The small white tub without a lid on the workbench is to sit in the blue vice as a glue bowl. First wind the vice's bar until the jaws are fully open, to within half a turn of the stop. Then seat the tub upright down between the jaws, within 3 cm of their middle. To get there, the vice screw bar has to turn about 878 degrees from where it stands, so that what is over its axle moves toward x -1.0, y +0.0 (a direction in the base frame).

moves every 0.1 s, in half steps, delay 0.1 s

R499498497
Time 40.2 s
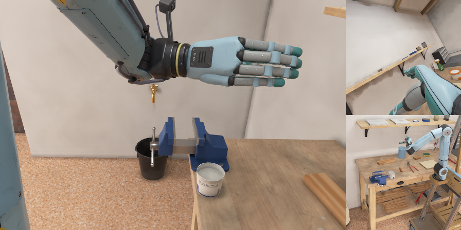C528 R544531357594521525532462413096t515488623i521606624m504606625r487607622l472604602e463482291

Rt507504501i500503499m500501500
Rt537527501i501509496m500509499r500504499
Rt558557487i503525486m500522495r499513495l497504497
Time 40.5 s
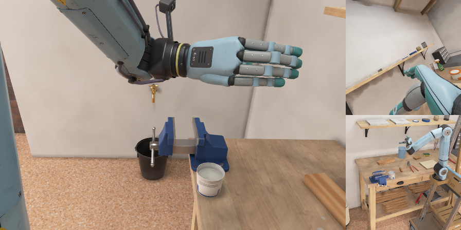C528 R544531357594522525532462413096t516489623i521606624m504606625r487607622l472604602e463482291

Rt550582467i505530479m500539482r497528485l494509493
Rt510587453i505528478m500535479r496531480l490516486
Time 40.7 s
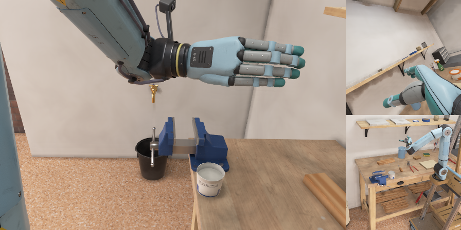C528 R544531357594522525532462413089t552512624i522615620m504617624r487612620l471605602e463482291

Rt485561464i503516485r496521484l491516485
Ri501505495l494508492
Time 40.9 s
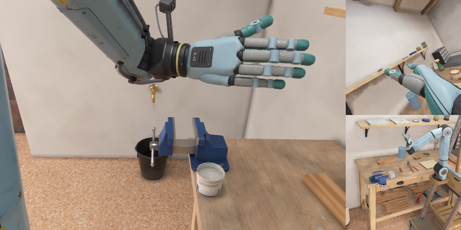C528 R544531357594522525532462413054t579570595i526635606m504644610r485634608l467611598e463482291

Rt489510495i500500499m501500501r499502498
Rt494498506i501490509m501476517r500489509l499499501
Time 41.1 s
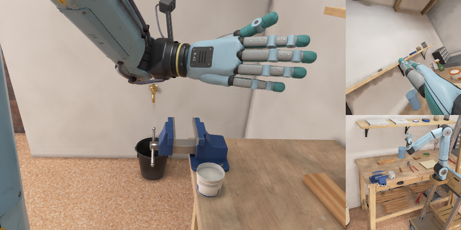C528 R544531357594522525532462413033t563599577i527642599m504651604r483642601l462619590e463482291

Rt491489513i502485512m501419517r503442521l503475513
Rt483483516i502474518m501394476r507402494l511434505
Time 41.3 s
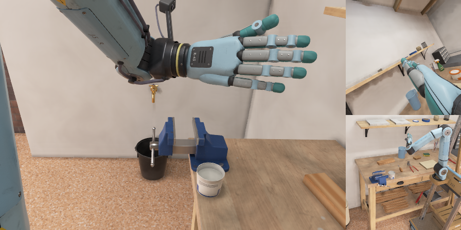C528 R544531357594522525532462413027t559600578i527638602m504646610r483640603l461617592e463482291

Rt477484511i501479513m501421441r507413451l516423471
Rt482489504r505456440l511449452
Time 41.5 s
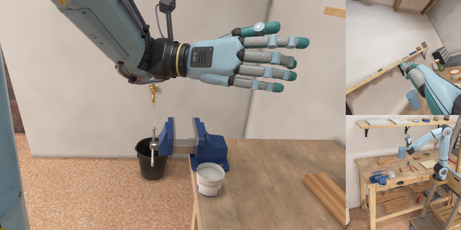C528 R544531357594522525532462413000t550591590i528625613m505570619r485582620l467588605e463482291

Rt492493502i500494503l507485462
Rt498497501m500500494l503500487
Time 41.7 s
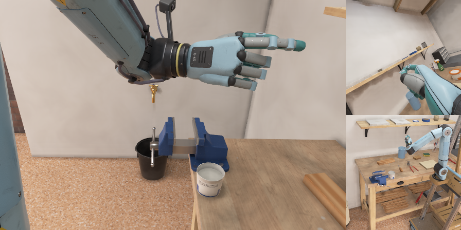C528 R544531357594522525532462413000t535582594i529613620m506540570r490537571l476537572e463482291

R498498499t500497501m500500498r500500496l501501495
R484512516498500503500i500499500r500500498l500501496
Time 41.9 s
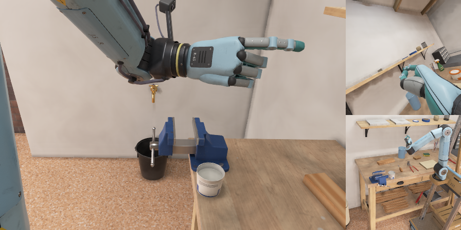C528 R544531357594522525532462413000t533580594i529611621m506540565r490538561l478537559e463482291

R462534545495502509500l500501497
R437554574492502514500
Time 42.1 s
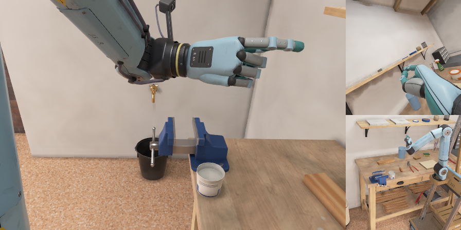C528 R544531357594522525532462413000t533578595i529610621m506540564r490538559l478537556e463482292

R421570593490502520500
R410576600489502522500
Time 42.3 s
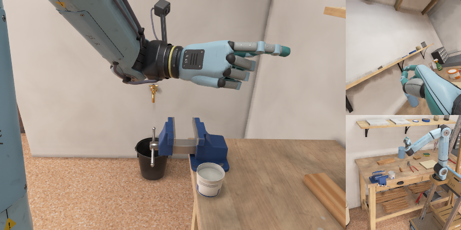C528 R540535363594525524533461414000t533578595i529610621m506540564r490538559l478538555e462483297

R406578600488504521500
R404580599488504521500
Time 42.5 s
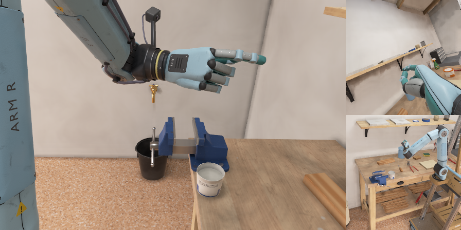C528 R533541370592531523534461415000t533578595i529610621m506540564r490538559l478538555e461484305

R402580598488504521500
R402582595488502521500
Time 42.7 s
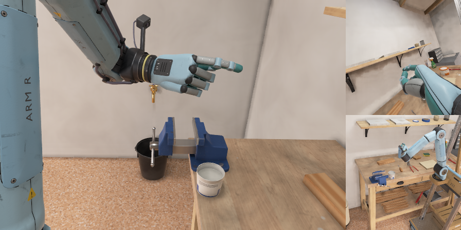C528 R526548378591537521535460416000t533578595i529610621m506540564r490538559l478538555e460487314

R400582594490502520500
R399584591490502520500
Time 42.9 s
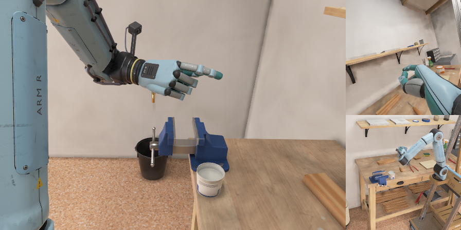C528 R518554386589542518537459417000t533578595i529610621m506540564r490538559l478538555e458490323

R397584590490502520500
R397586590490502520500
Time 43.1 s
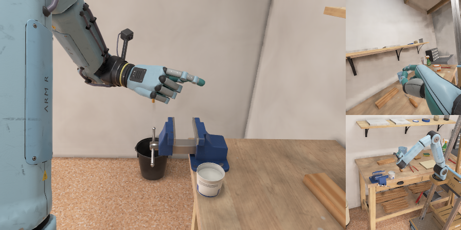C528 R510561394586548517538459417000t533578595i529610621m506540564r490538559l478538555e455494331

R398586588491500518500
R399586587491500518500
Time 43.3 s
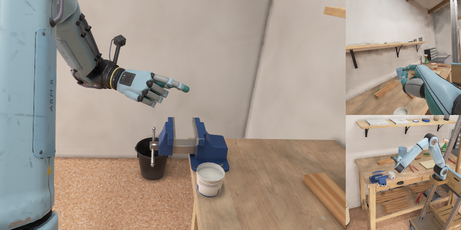C528 R502568401584553515540459418000t533578595i529610621m506540564r490538559l478538555e453499339

R399588584494500518500
R397588583494500518500
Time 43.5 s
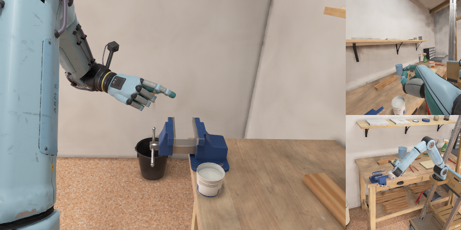C528 R494575408581557513542459419000t533578595i529610621m506540564r490538559l478538555e450505346

R397590583496498519500
R399588580496498519500
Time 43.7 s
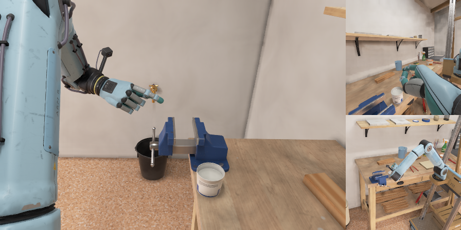C528 R486583415579561512544459420000t533578595i529610621m506540564r490538559l478538555e447511353

R401588576496498519500
R409580567494496518500
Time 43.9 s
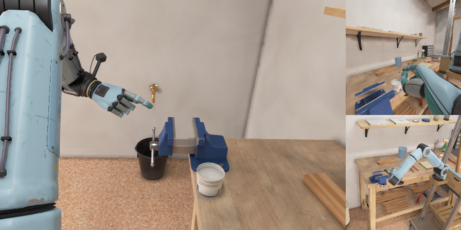C528 R477590422575565511546461420000t533578595i529610621m506540564r490538559l478538555e444518359

R421570558496496514500
R441550540498496511500
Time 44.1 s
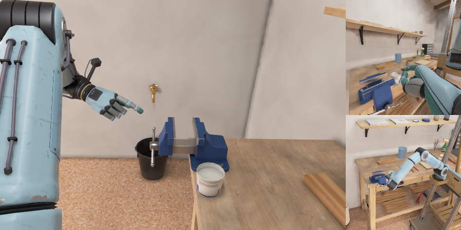C528 R468599429571569510549462421000t533578595i529610621m506540564r490538559l478538555e439528367

hold
R486510508
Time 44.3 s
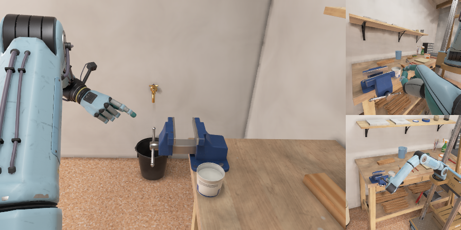C528 R464602432570571511550462422000t533578595i529610621m506540564r490538559l478538555e438531368

hold
hold
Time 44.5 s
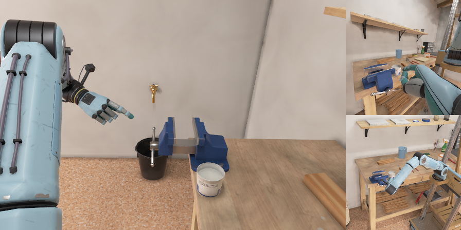C528 R463604433569572511551463422000t533578595i529610621m506540564r490538559l478538555e438532369

hold
hold
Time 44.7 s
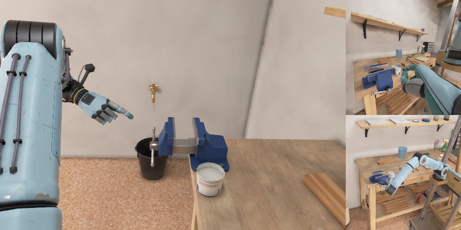C528 R462604433569572511551463422000t533578595i529610621m506540564r490538559l478538555e438533369

hold
hold
R500494496
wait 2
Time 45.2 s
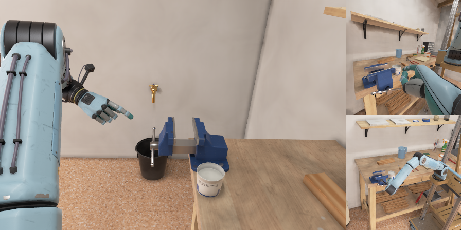C528 R462604433569572511551463422000t533578595i529610621m506540564r490538559l478538555e438532369

hold
R503504495499498497500
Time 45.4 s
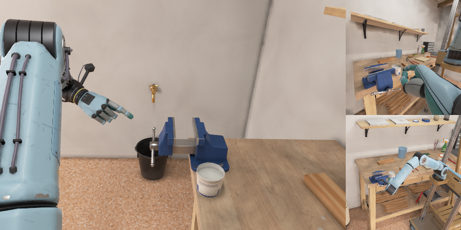C528 R462604433569572511551463422000t533578595i529610621m506540564r490538559l478538555e438532369

R518542490496484484500
R535584481494468466500
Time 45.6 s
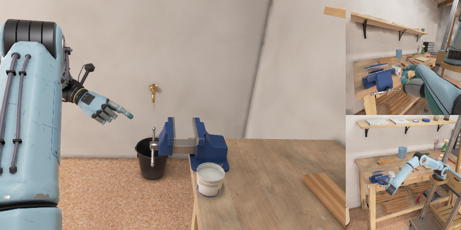C528 R462604433569572511551463422000t533578595i529610621m506540564r490538559l478538555e438532369

R549616473492454451500
R560622466491448445500
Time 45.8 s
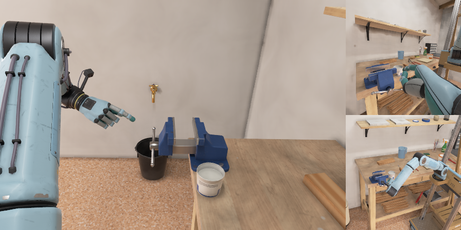C528 R465609432573567515553458426000t533578595i529610621m506540564r490538559l478538555e436534370

R577616457490452450500
R590610451492460458500
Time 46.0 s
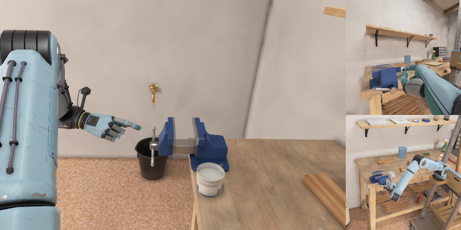C528 R469618430579556523556448435000t533578595i529610621m506540564r490538559l478538555e433538371

R581612450495474474500
R557620459
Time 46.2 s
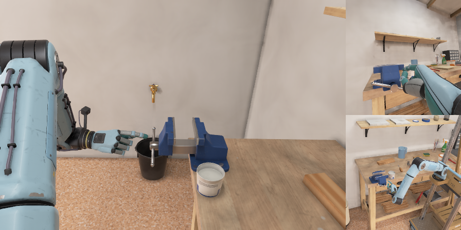C528 R476627427583546532556440443000t533578595i529610621m506540564r490538559l478538555e431543373

R529632490
R511634528
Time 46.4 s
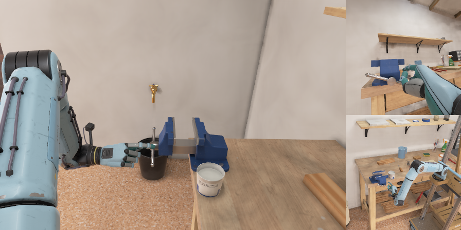C528 R482636424583542536556436447000t533578595i529610621m506540564r490538559l478538555e431550376

R500612579
R496578616i499497502
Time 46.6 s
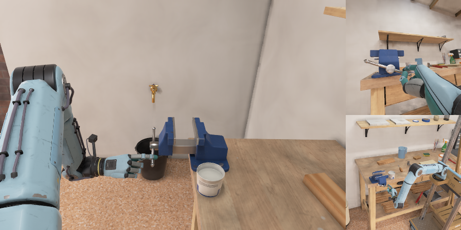C528 R483646425583541536555435447000t533578595i530614619m506540564r490538559l478538555e431559379

R495520641i499491505
R495460641
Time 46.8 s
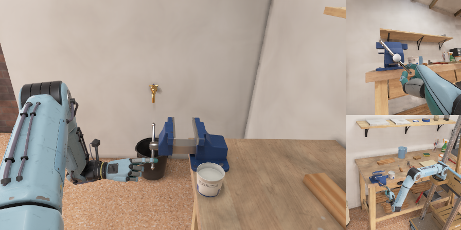C528 R483654432584541536555435447000t533578595i527622615m506540564r490538559l478538555e431570382

R496400609i504488505
R496360565i506488505
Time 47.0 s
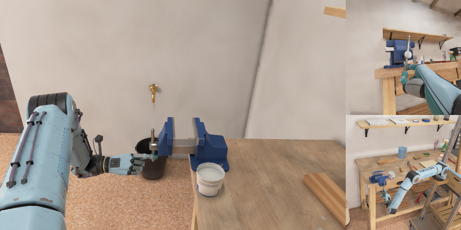C528 R482654443584541535554436446000t533578595i523618618m506540564r490538559l478538555e433576383

R500346500i508488504
R503354444i508495502
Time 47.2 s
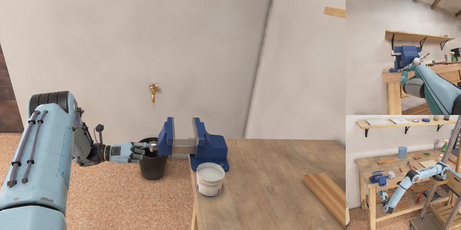C528 R482646450584542536555436446000t533578595i522608622m506540564r490538559l478538555e433572383

R506398392i507498500
R507448360i506506498e487384455
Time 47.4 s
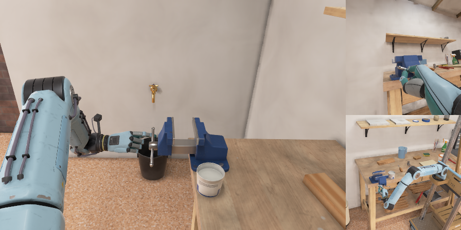C528 R481635448583542536555436447000t533578595i526595626m506540564r490538559l478538555e433561381

R507514355i504512497
R508570370500502500500i502515497
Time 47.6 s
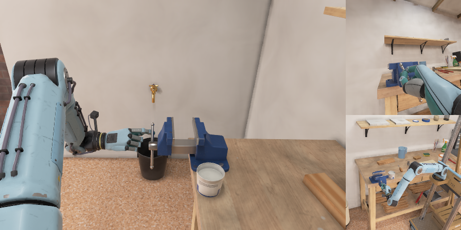C528 R481629436583542538556436448000t533577595i533588626m506540564r490538559l478538555e431548376

R506616415i499517497
R505640468i494516497
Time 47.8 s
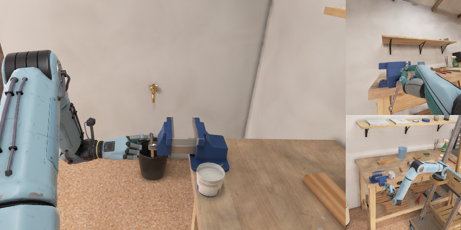C528 R481632429583541538556435449000t533578595i539595624m506540564r490538559l478538555e431548376

R499634537i491510497
R496610589i491504499
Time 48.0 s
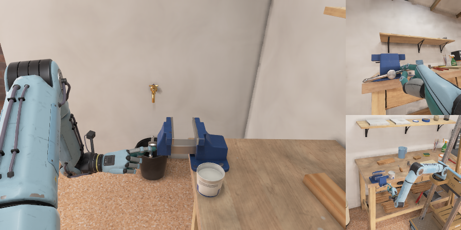C528 R482642424583541537555434448000t533578595i540612620m506540564r490538559l478538555e430556378

R494556627i492500501
R495500641i493495504
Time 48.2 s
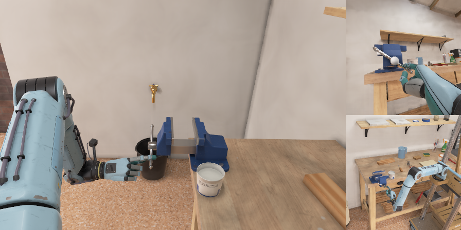C528 R482652429584541536555435447000t533578595i535624614m506540564r490538559l478538555e430567381

R494436627i495490506
R497386596i500488507
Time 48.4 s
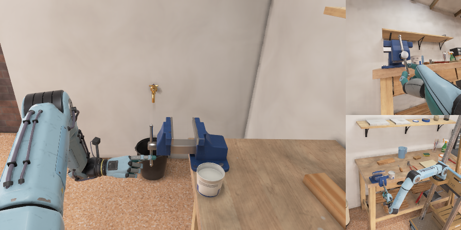C528 R481655439584541536554435446000t533578595i524628612m506540564r490538559l478538555e431575383

R499352541i505485508
R500344484i509487506
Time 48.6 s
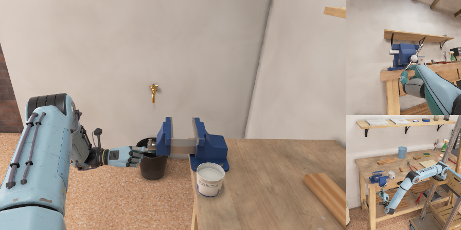C528 R480649448584541536555436446000t533578595i516619616m506540564r490538559l478538555e432575383

R504368423i512492503
R505410378i510500500
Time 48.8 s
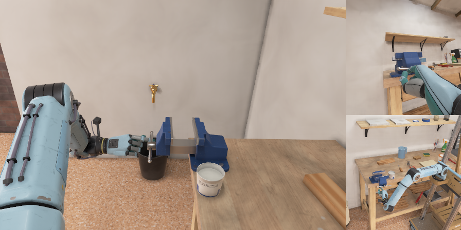C528 R480638449583541536555437446000t533578595i518603624m506540564r490538559l478538555e432565381

R507474355i508506498
R507532355i506511498
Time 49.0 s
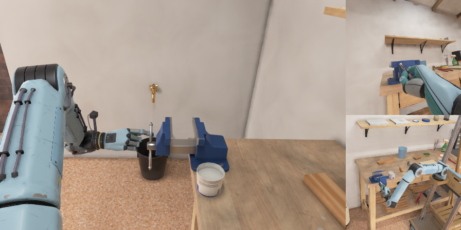C528 R480630442583542537556436447000t533578595i525590626m506540564r490538559l478538555e432554378

R506590387i503516497
R506628431i500515497
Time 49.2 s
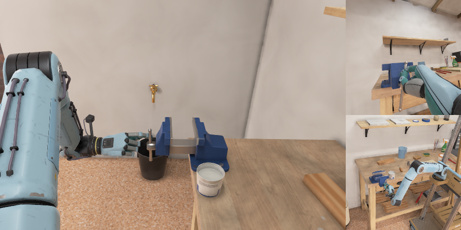C528 R480630431583541538556435448000t533577595i533590625m506540564r490538559l478538555e431548376

R502640497i495513496
R495630555i493508498
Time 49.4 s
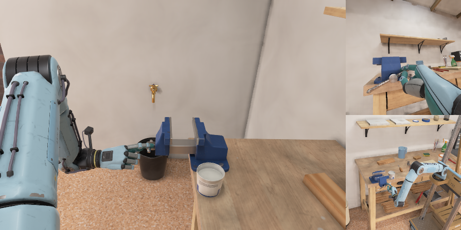C528 R480639424583541537555435448000t533578595i539607621m506540564r490538559l478538555e430553377

R493588605i492503500
R493540633i493496503
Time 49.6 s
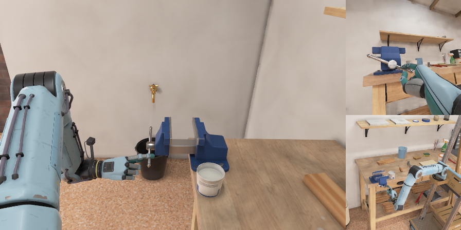C528 R480650427584541537555435448000t533578595i537619616m506540564r490538559l478538555e430564380

R494486631i493492505
R496446612i498487507
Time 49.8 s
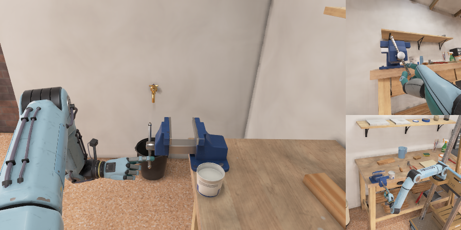C528 R480655436584541536554435447000t533578595i528626613m506540564r490538559l478538555e430573382

R497430575i499485508
R499432544i503488506e497466493
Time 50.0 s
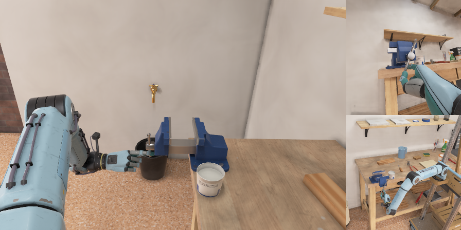C528 R479652447584541536555436446000t533578595i521619617m506540564r490538559l478538555e432576383

R501450522i504491504e494470494
Ri504493502e494478494
